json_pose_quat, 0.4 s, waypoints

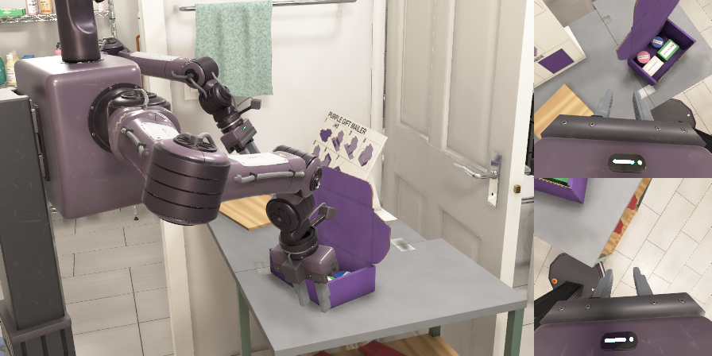R 319 -364 142, 24 2 -97, 33 -94 6, 36. L 508 131 245, 37 -34 -87, -77 -63 -8, 36. Base. Camera -266 -1158 716, 50 81 -32, 84 -54 -4
{"right": {"position": [0.319, -0.364, 0.142], "rotation": [0.010, 0.977, 0.172, 0.124], "gripper": 0.036}, "left": {"position": [0.508, 0.131, 0.245], "rotation": [0.075, 0.869, -0.421, 0.249], "gripper": 0.036}, "base": [0.000, 0.000, 0.000]}

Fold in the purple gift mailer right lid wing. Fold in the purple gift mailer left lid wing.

{"right": {"position": [0.410, -0.326, 0.169], "rotation": [0.015, 0.920, 0.370, 0.131]}, "left": {"position": [0.551, 0.105, 0.215], "rotation": [0.120, 0.768, -0.564, 0.278]}}
